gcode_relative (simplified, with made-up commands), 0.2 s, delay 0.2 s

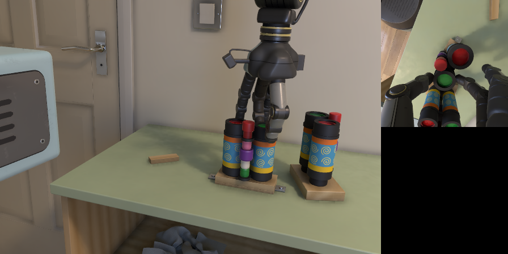R 714 -142 920, 0 1 -100, 83 56 1, 47, tips 0 -36 175, 30 95 176, 0 34 177, -30 95 176. Camera -14 -318 1144, 86 42 -30, 44 -90 3

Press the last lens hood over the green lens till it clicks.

G91 G1 X0.1 Y-0.1 Z0.7 A0.0 B0.0 C0.0 S59.3
M100 (thumb) 0.0 1.1 1.0
M100 (index) 0.0 8.7 -6.1
M100 (middle) 0.0 -1.3 1.0
M100 (ring) 0.0 7.4 -5.9
